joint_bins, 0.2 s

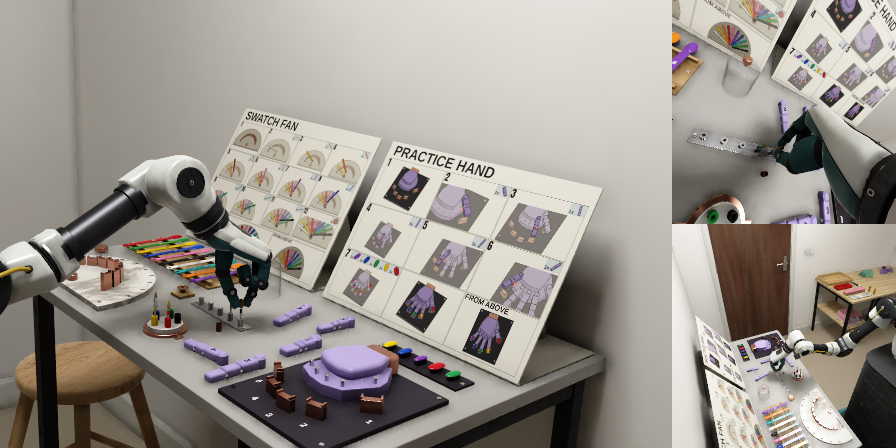R joints 20 20 100 10 -81 18, 532 -365 46, 0 0 -100, 96 -28 0, 0, tips 15 37 124, 16 56 125, 6 44 69, -10 41 61, -22 40 55. Torso joints 320. Base. Camera -200 -1371 509, 65 71 -26, 75 -66 5

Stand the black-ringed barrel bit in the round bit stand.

127 129 129 128 127 128 0 128 128 128 128 128 128 128 128 128 128 128 128 128 128 128 128 128 128 128
